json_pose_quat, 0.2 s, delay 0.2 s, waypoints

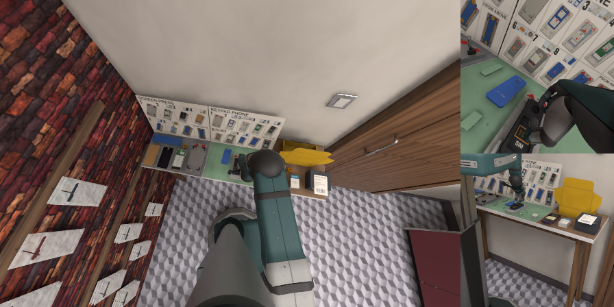R 19 526 34, -22 6 -97, 26 97 0, 16, tips 17 26 106, 17 68 107, 6 44 74. Base. Head 85 69. Camera -55 229 988, 3 36 -93, 100 -8 0
{"arm": {"position": [0.019, 0.526, 0.034], "rotation": [0.112, -0.130, -0.985, -0.016], "gripper": 0.016, "thumb": [0.017, 0.026, 0.106], "index": [0.017, 0.068, 0.107], "middle": [0.006, 0.044, 0.074]}, "base": [0.000, 0.000, 0.000], "head": [1.488, 1.200]}

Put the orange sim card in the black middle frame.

{"arm": {"position": [0.019, 0.526, 0.060], "gripper": 0.017, "thumb": [0.017, 0.024, 0.106], "index": [0.017, 0.070, 0.107]}, "head": [1.486, 1.200]}
